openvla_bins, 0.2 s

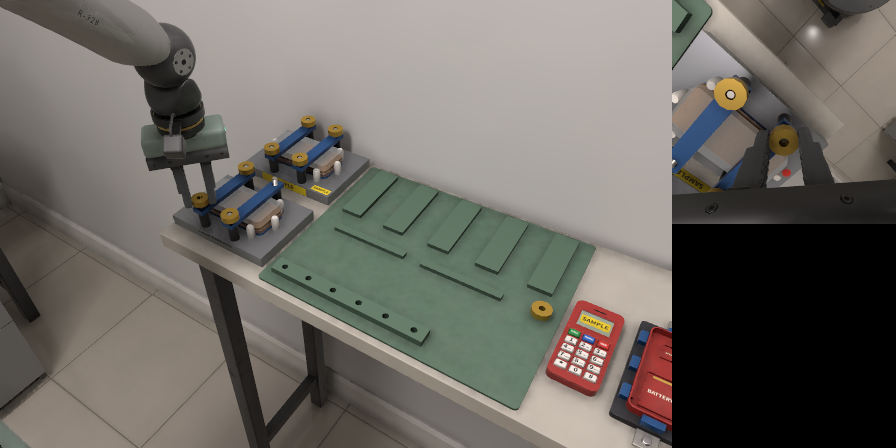R -206 -42 841, 4 75 66, -97 19 -16, 25. Base. Camera 1439, -4 -75 -66

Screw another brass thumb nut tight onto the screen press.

128 128 128 131 189 181 0 128 128 128
